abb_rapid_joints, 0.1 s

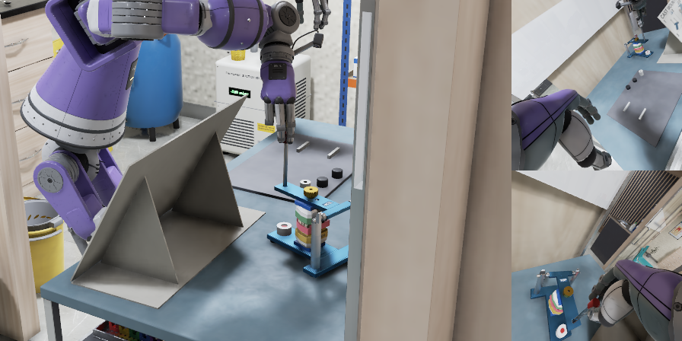R joints 141 61 -123 110 69 -102 128, 467 -385 227, 3 -3 -100, 11 -99 3, 9, tips 15 34 124, 24 59 126, 7 57 125, -10 42 60. L joints 98 76 -56 113 100 -73 -8, 448 264 293, 0 0 -100, -70 71 0, 58, tips 14 -10 124, 23 -83 126, 6 -83 125, -10 -40 66. Torso joints 468. Base. Camera 647 -1857 798, -15 90 -40, 99 16 0
T_ROB_R: MoveAbsJ [141.1,60.9,-123.3,109.9,69.5,-102.0,127.6], vmax, fine, tool0;
T_ROB_R: g_MoveTo 9.1;
T_ROB_R: Set_thumb [15.2,33.9,124.1];
T_ROB_R: Set_index [23.8,59.2,125.7];
T_ROB_R: Set_middle [6.7,57.0,124.7];
T_ROB_R: Set_ring [-10.0,41.6,59.7];
T_ROB_L: MoveAbsJ [97.6,75.9,-56.5,113.3,99.9,-73.1,-7.8], vmax, fine, tool0;
T_ROB_L: g_MoveTo 57.9;
T_ROB_L: Set_thumb [14.4,-10.4,124.4];
T_ROB_L: Set_index [23.3,-83.2,125.6];
T_ROB_L: Set_middle [6.4,-83.4,125.0];
T_ROB_L: Set_ring [-10.1,-39.9,66.0];
Set_torso [468.4];
Set_base [0.0,0.0,0.0];

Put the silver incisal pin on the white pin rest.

T_ROB_R: MoveAbsJ [140.6,60.9,-123.4,110.0,69.1,-101.7,127.9], vmax, fine, tool0;
T_ROB_R: g_MoveTo 0.0;
T_ROB_R: Set_thumb [16.0,38.5,123.0];
T_ROB_R: Set_index [23.1,55.8,124.6];
T_ROB_R: Set_middle [6.7,56.0,124.4];
T_ROB_R: Set_ring [-10.0,41.7,59.1];
T_ROB_L: g_MoveTo 58.5;
T_ROB_L: Set_index [23.3,-84.0,125.6];
T_ROB_L: Set_ring [-10.1,-40.1,65.7];
Set_base [0.0,0.1,0.0];
